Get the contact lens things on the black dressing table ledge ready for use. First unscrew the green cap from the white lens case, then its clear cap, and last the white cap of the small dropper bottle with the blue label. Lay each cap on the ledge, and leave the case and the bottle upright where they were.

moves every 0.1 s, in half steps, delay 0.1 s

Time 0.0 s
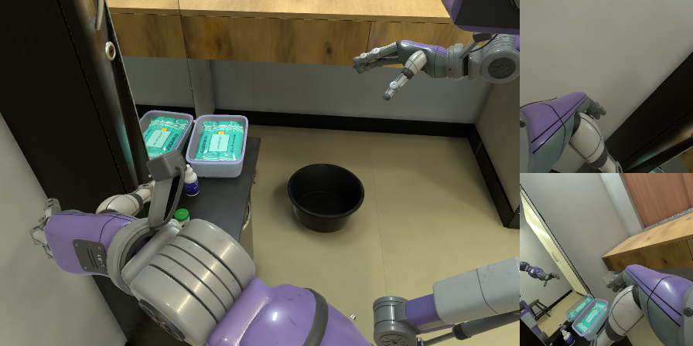C543 R554598428413544476468490594096t515488623i521606624m504606625r487607622e651534388 L453582331484542589597492521096t515512623i521394624m504394625r487393622e541600262

hold
R500504500 L500504500
R500512500e499508502 L500514500e503514506
R502524501e496518502 L500528500e503530511
R502536501e495528501 L500538500e503540511
R500544500e494536503 L500544500500500500500e506542510
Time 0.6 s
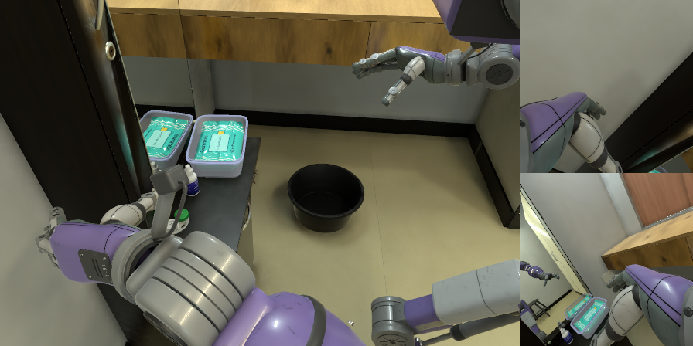C543 R554605428413544476468490594096t515488623i521606624m504606625r487607622e650538389 L453589330484542589597491521096t515512623i521394624m504394625r487393622e542605263

R498552499e492542505 L500552500e509542508
R500548500e494538503 L500548500e508540507
R500540500501500498500e495532501 L500540500e503540506
R500540500e495532501 L500540500e501542505
R498540499e495534501 L500540500e500540504
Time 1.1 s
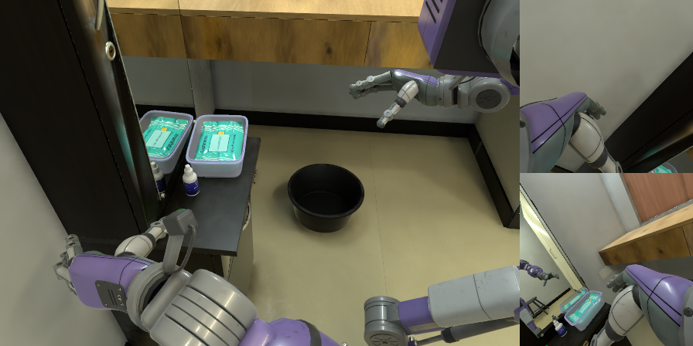C543 R554617428414544476468490594096t515488623i521606624m504606625r487607622e648549390 L453601330484542589597491521096t515512623i521394624m504394625r487393622e544617265

R500542500e494536503 L500542500e501540505
R500540500e494532503 L500538500e500540504
R500538500e492532502 L500538500e500540504
R500538500e493534500 L500540500e500540504
R500540500e493534500 L500540500e500542504
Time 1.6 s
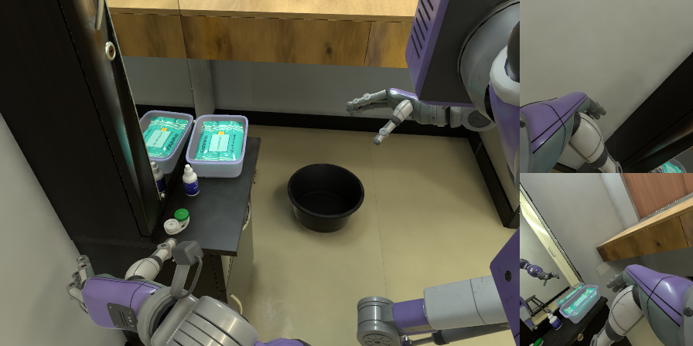C543 R554628428414544476468490594096t515488623i521606624m504606625r487607622e647558390 L453612330484542589597491521096t515512623i521394624m504394625r487393622e544628266

R500540500e492534502 L500540500e497542505
R500542500e491534504 L500540500e499544506
R500542500e489536503 L500540500e499544506
R500538500e490532501 L500536500e497544505
R500530500499500502500e491526499 L500528500e493544508
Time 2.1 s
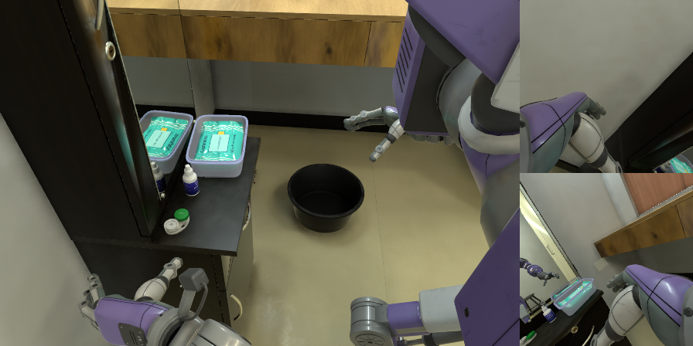C543 R554639428414544476468490594096t515488623i521606624m504606625r487607622e644567391 L453623330484542589597491521096t515512623i521394624m504394625r487393622e544640268

R500520500e493518500 L500518500e492534509
hold
hold
hold
hold
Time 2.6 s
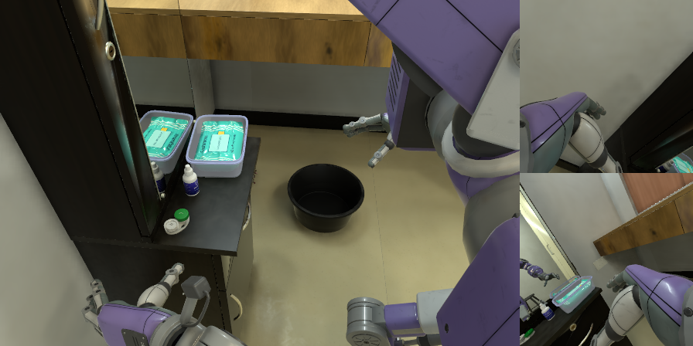C543 R554641428413543476468490594096t515488623i521606624m504606625r487607622e643569391 L453625330484542589597491521096t515512623i521394624m504394625r487393622e543644269

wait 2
Li499500500m500507500r500502500
Li497500500m500533494r500520501
Li495500500m501556473r501552487
L500500500i495500500m502551457r502563458
Lm501528460r502543447
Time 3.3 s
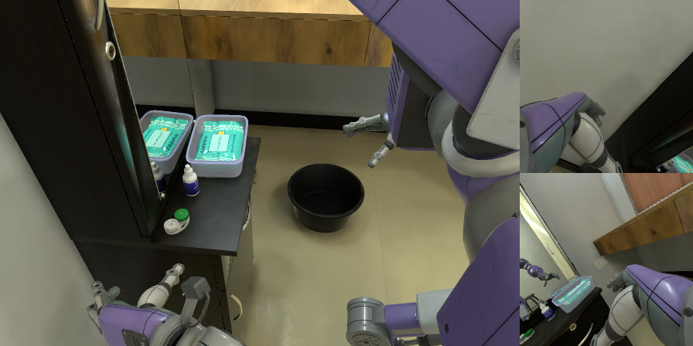C543 R554641428413544476468490594096t515488623i521606624m504606625r487607622e643569391 L453625330484542589597491521079t515512623i517395624m505440610r488431617e543644269

Lm501508478r502515460
Lm501502492r501502485
Lm501501495r500500495
Lr500499497
Lm500500497
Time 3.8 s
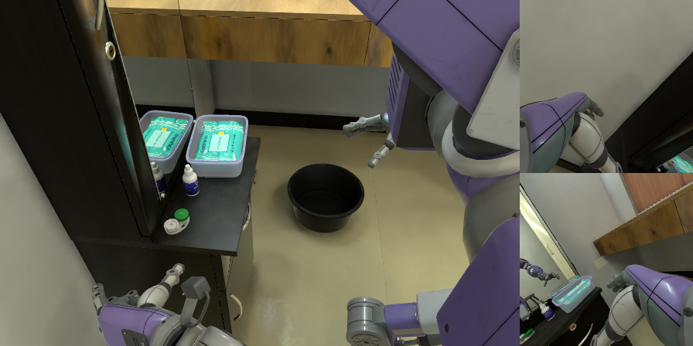C543 R554641428413544476468490594096t515488623i521606624m504606625r487607622e643569391 L453625330484542589597491521072t515512623i515395624m506457576r490461568e543644269

hold
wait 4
Ri498500500m500487500r500495501
Ri496500500m500461491r500472499
Ri495500500m501443468r501440477
Rm502453454r502441452
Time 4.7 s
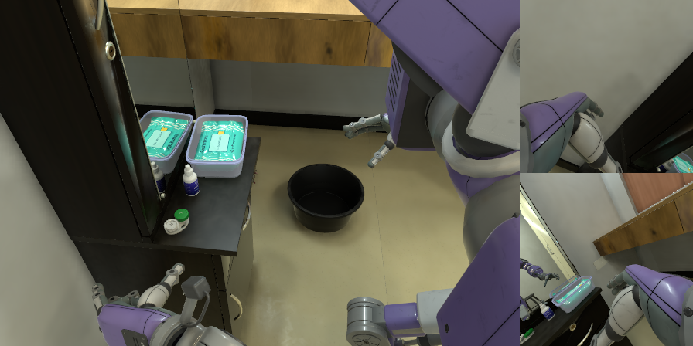C543 R554641428413544476468490594089t515488623i518605624m504579621r487588622e643569391 L453625330484542589597491521072t515512623i515395624m506456574r490459566e543644269

Ri498500500m502477460r505466451
Rr502492467
Rm501499492
Rr500500495
Rm500500499r500500498
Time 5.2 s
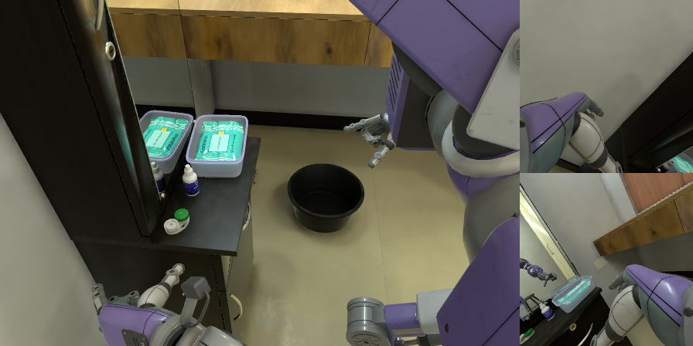C543 R554641428413544476468490594072t515488623i516605624m506544575r490540568e643569391 L453625330484542589597491521072t515512623i515395624m506456574r490459566e543644269

hold
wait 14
R496502500
R487508495498498499500
R471516485494496499500
R453524477491494499500e494544506
